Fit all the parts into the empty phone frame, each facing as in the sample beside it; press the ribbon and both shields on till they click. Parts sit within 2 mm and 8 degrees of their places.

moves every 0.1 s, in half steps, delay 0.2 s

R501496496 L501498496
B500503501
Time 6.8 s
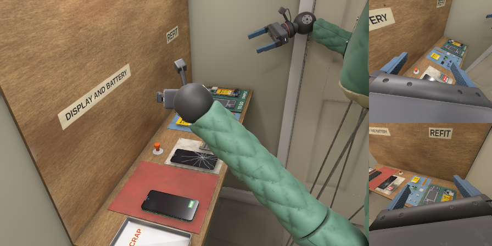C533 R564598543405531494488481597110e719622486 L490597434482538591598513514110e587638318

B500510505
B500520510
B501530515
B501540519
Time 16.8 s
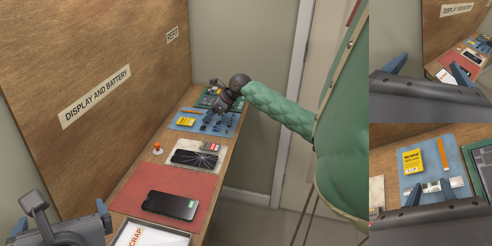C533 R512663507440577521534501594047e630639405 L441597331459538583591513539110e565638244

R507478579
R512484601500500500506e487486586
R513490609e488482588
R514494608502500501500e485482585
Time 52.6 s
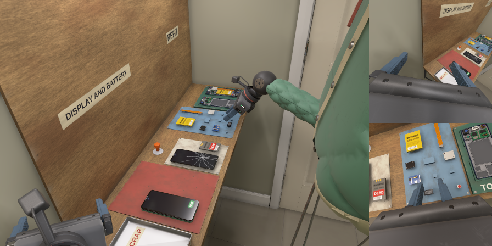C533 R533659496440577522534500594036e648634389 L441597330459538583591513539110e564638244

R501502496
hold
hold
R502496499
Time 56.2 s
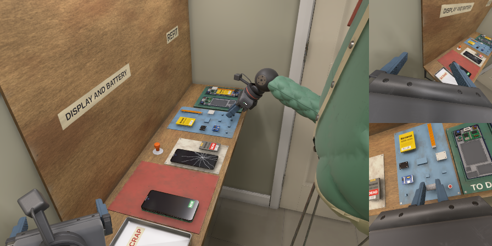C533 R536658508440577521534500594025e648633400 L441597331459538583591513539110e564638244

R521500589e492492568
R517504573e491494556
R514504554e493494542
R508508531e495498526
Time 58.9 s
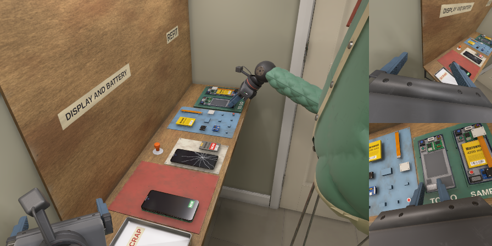C533 R541662531439577521534500594031e646632417 L441597331459538583591513539110e564638244

R460484419e491512450
R455488409501500502500e491512443
R453494408
R453498406501500502500
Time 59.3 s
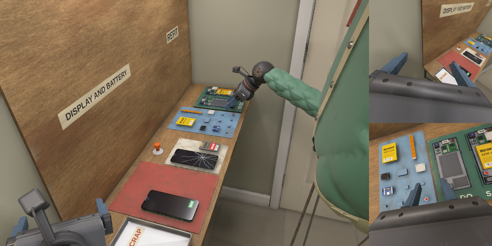C533 R534658517439576522534500594048e644634406 L441597331459538583591513539110e564638244

R456500411
R460502419501498502500e485508442
R467506433e487504455
R475510447499500502500e489504464
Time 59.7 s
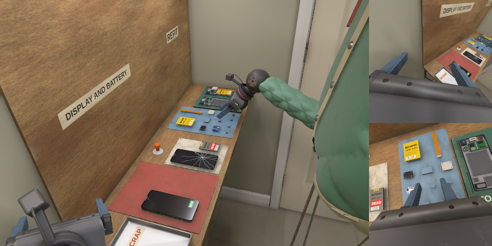C533 R524658499438575523534499594048e640637393 L441597331459538583591513539110e564638244

R484508467
R492506483
R498504493
hold
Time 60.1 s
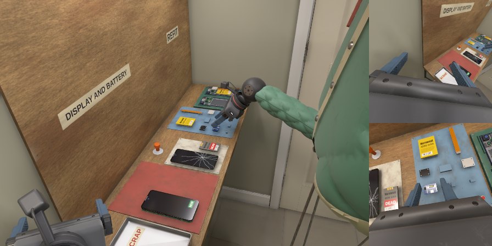C533 R520660490437575523534500594048e639637387 L441597330459538583591513539110e564638244

hold
hold
R501502498
R501508498
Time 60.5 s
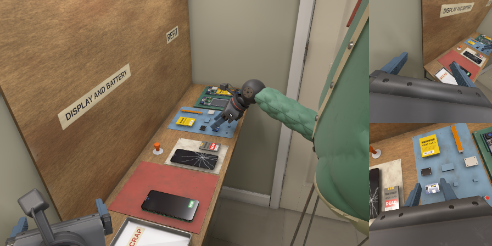C533 R519661490437574523534500594048e639637386 L441597331459538583591513539110e564638244

R501514498
R500512500
R502508499
R502502499
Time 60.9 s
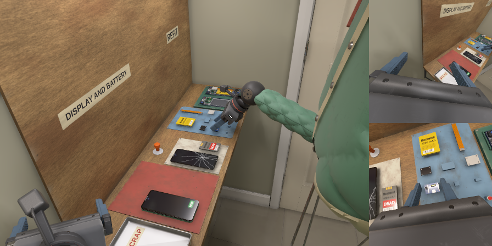C533 R519663490437574523534500594048e638637386 L441597330459538583591513539110e564638244

hold
R500498500500500500487
hold
hold
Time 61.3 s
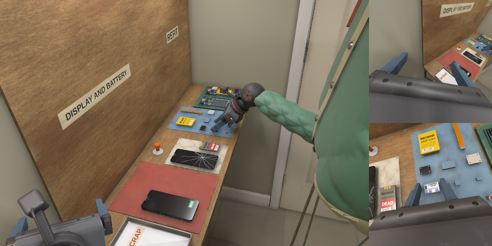C533 R519664490437574523534500594048e638637385 L441597330459538583591513539110e564638244

hold
hold
R502496499500500500497
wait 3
R501494498
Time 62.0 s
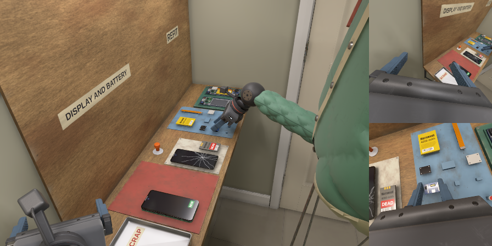C533 R519664490437575522534500594037e638637386 L441597330459538583591513539110e564638244

R502490501
R506482508
R511476520
R520474541e510496540
R529478562e514494556
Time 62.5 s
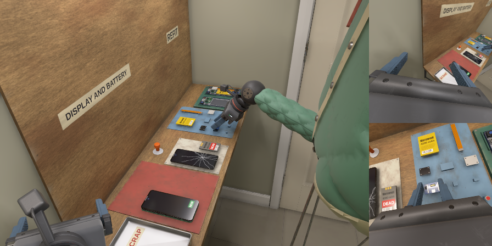C533 R520661491437575522533500594037e638637387 L441597330459538583591513539110e564638244

R536484578e515492564
R541488586e515490566
R543490591e514488570
R543492591e512488568
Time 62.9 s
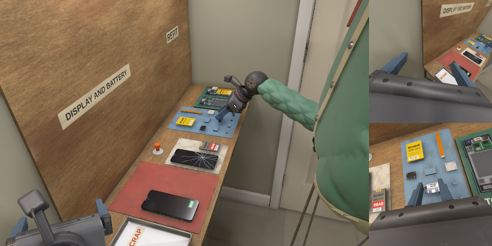C533 R526658506437575522533500594037e642636400 L441597331459538583591513539110e564638244

R540496588e509488565
R540496588e507486564
R539498583e506486560
R536502574e504486553
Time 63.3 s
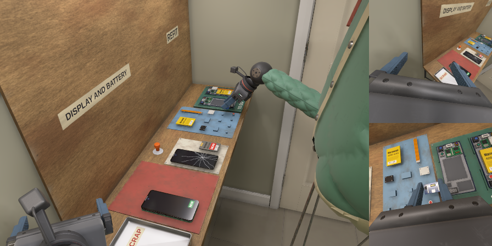C533 R535657525437575522533500594037e644633413 L441597331459538583591513539110e564638244

R531504562
R524504548
R515504529
R508504515
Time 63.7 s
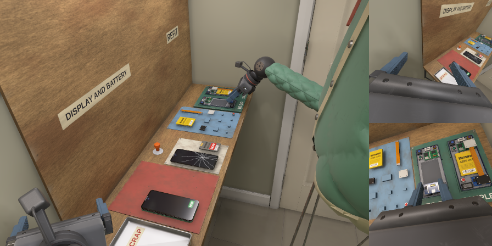C533 R541659539437575522533500594037e645630423 L441597331459538583591513539110e564638244

hold
R502500501
hold
hold
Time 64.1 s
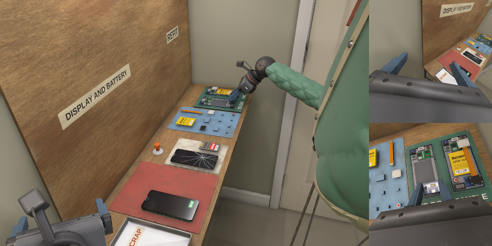C533 R542660541437575522533500594037e645630424 L441597331459538583591513539110e564638244

hold
R501502496
R501506496
R501510496
R501510498
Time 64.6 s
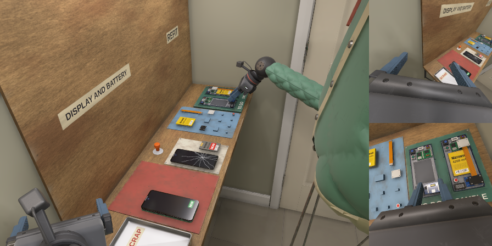C533 R542661541437575522533500594037e644630423 L441597331459538583591513539110e564638244

hold
R501500498500500500506
hold
hold
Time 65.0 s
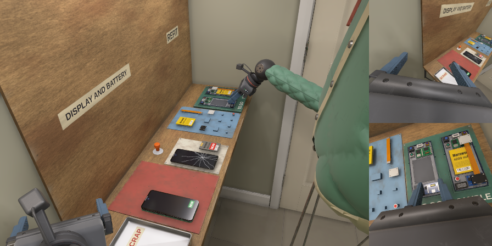C533 R542663541437575522533500594037e644631423 L441597331459538583591513539110e564638244

hold
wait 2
R501492498
R501488496
R501478488
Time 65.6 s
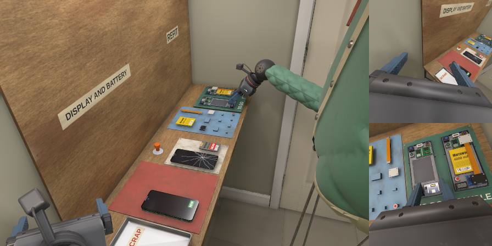C533 R542663541437575522533500594043e644631423 L441597331459538583591513539110e564638244

R501472473500500500478
R499472450
R497480427501500498500e519504455
R497490412499500498500e521504446
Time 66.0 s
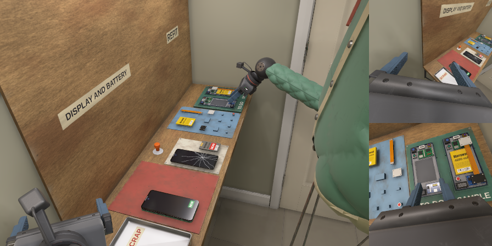C533 R542659538437575522534500594042e646631420 L441597331459538583591513539110e564638244

R496498410499500498500
R496504424499500498500
R496508441
R500510463
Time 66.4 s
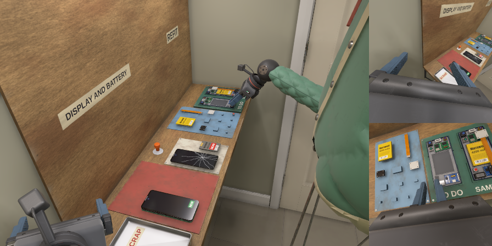C533 R541658521439576522534500594021e649632408 L441597330459538583591513539110e564638244

R501508480
R501504490
hold
R501498498
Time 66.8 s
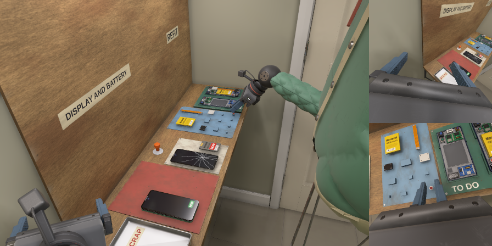C533 R541660515439576522534500594021e650632403 L441597331459538583591513539110e564638244

R501498498
hold
hold
R501502498
R501508498
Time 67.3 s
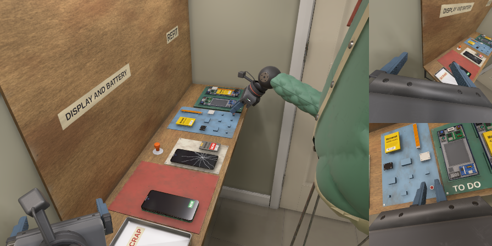C533 R541661515439576522534500594021e650632403 L441597331459538583591513539110e564638244

R501512498
R501510498
R501506496
hold
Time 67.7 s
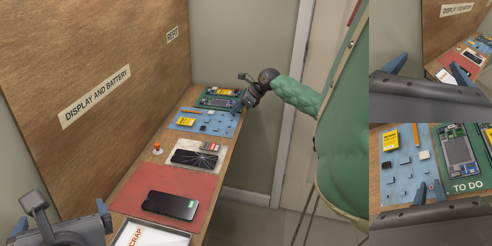C533 R541663515439576522534500594021e649633402 L441597331459538583591513539110e564638244

hold
R501496498501500498488
hold
hold
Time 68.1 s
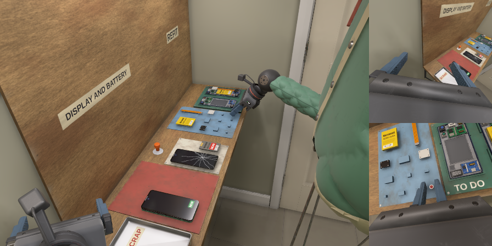C533 R541664514440577522534500594013e649633402 L441597331459538583591513539110e564638244

R501496498500500500497
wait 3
R501492498
R502488501
R499480510e503496518
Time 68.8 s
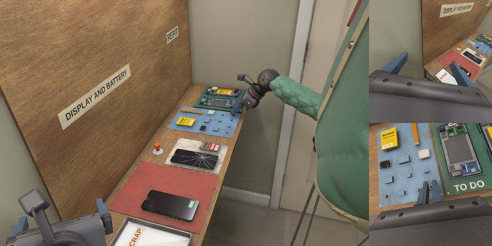C533 R541664514440577522534500594009e649633402 L441597331459538583591513539110e564638244

R496474522
R490474545
R486482565
R484490566
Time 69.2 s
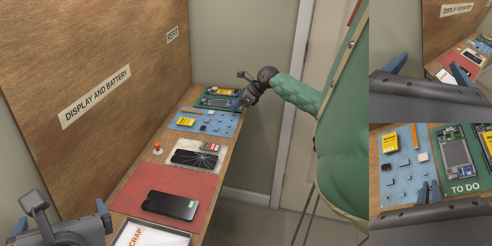C533 R540660518440577522534500594009e648632408 L441597331459538583591513539110e564638244

R487496555
R493500533
R499502518
R501500504
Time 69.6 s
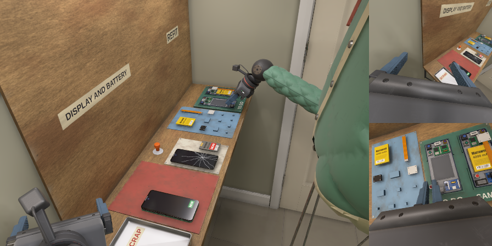C533 R537659531440577521534500594009e643632418 L441597331459538583591513539110e564638244

hold
R501498498
hold
hold
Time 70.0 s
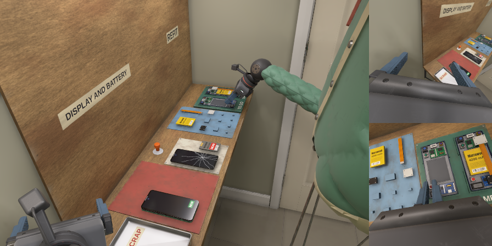C533 R537660532440577522534500594009e643632419 L441597331459538583591513539110e565638244

hold
R501502496
R501508496
R501512496
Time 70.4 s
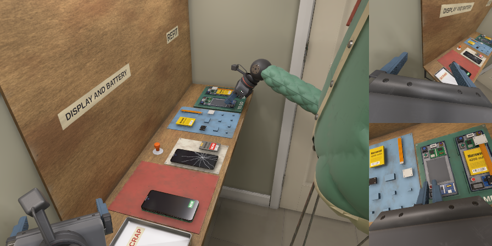C533 R537661532440577522534500594009e643632419 L441597331459538583591513539110e564638244

R501510498
R501506498e503498503
R501500498502500501507
hold
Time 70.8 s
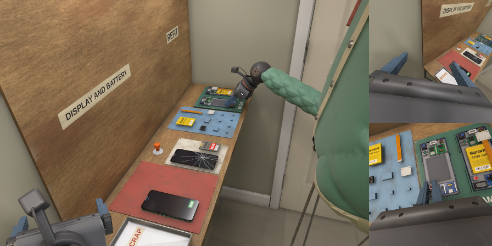C533 R537663532440577522534500594009e643632418 L441597331459538583591513539110e564638244

hold
hold
hold
hold
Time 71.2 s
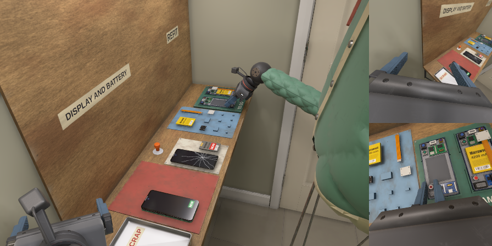C533 R537663532440577522534499594016e643632418 L441597331459538583591513539110e565638244

hold
R502492499
R499486498500500500540
R488478490500500500540
R474474482500500500540
R451474468500500500535
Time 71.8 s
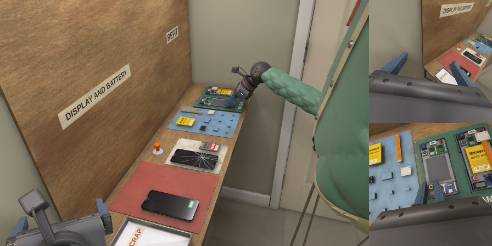C533 R536662532440577522534500594020e643632418 L441597331459538583591513539110e564638244

R431478456
R413484447e449520490
R401488439e441520488
R397492438e436522484
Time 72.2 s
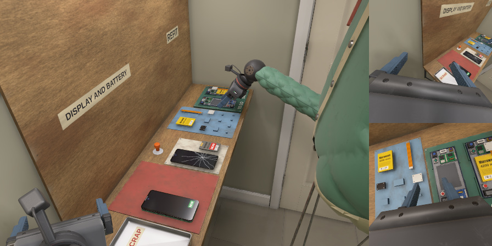C533 R525658526440577522534500594066e635635417 L441597331459538583591513539110e564638244

R401494439e433520481
R404502440e409526460
R411502446e395526444
R425504455e413518453
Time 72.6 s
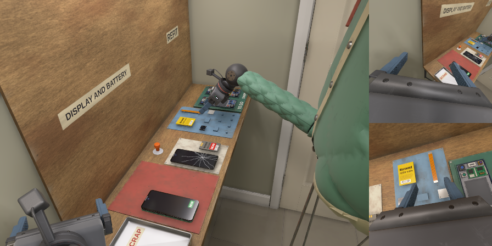C533 R507657515440577522534500594066e626638414 L441597331459538583591513539110e564638244

R447506467
R468508479
R483508487
R493504494
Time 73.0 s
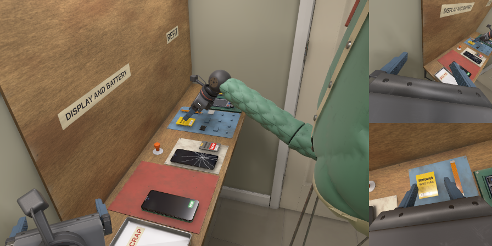C533 R490659505440577522534500594066e608642404 L441597330459538583591513539110e565638244

hold
hold
hold
R502502499
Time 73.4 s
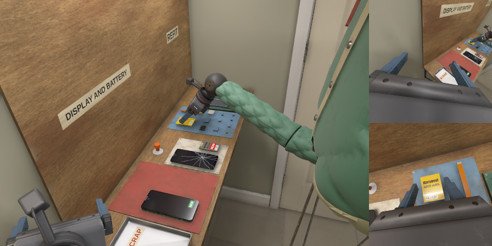C533 R488660504440577522534500594066e608643404 L441597331459538583591513539110e565638244

R501508498
R501512498
R501512498
R502508499
hold
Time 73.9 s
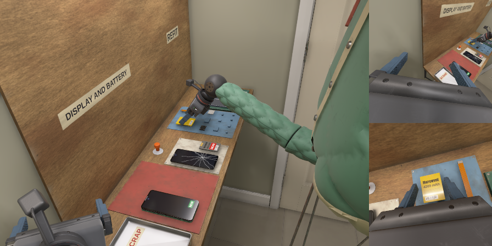C533 R488662504440577522534500594066e607643403 L441597330459538583591513539110e565638244

hold
R501498498500500500487
hold
hold
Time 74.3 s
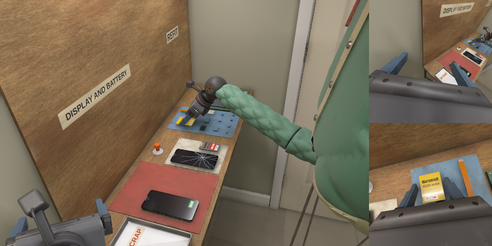C533 R488663504440577522534500594066e608643403 L441597331459538583591513539110e565638244

hold
hold
R502498499500500500497
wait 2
R502492501
R504486501
R510478509
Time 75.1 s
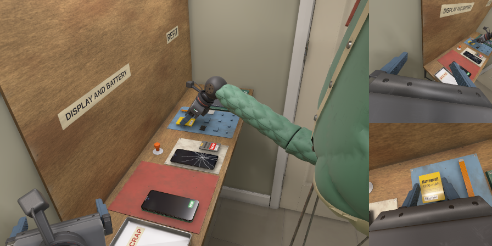C533 R488664504440577522534499594055e608643403 L441597330459538583591513539110e565638244

R522474518
R541474538e524494534
R561478556e537490546
R576484571e544488552
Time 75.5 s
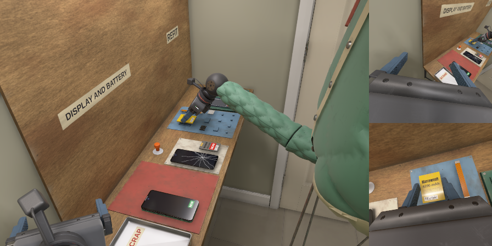C533 R491660507440577522534500594055e610642406 L441597331459538583591513539110e565638244

R583488577e543486549
R586492580e543484549
R584496579e541482547
R579498576e537482546
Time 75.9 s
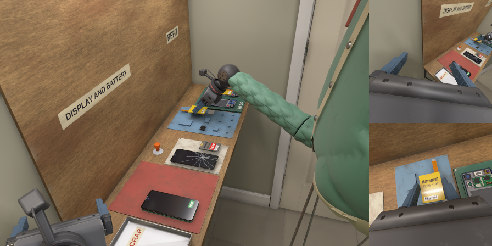C533 R507657522440577522534500594055e620639416 L441597331459538583591513539110e565638244

R571500567
R560504554
R548506542
R532506526
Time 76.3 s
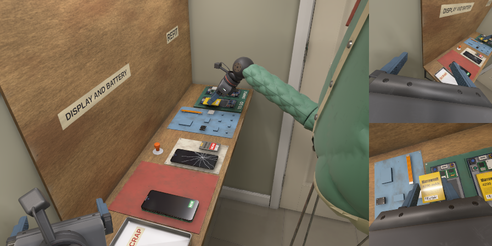C533 R522658537440577522534500594055e627636424 L441597331459538583591513539110e565638244

R517504513
R507502504
R502500501
hold
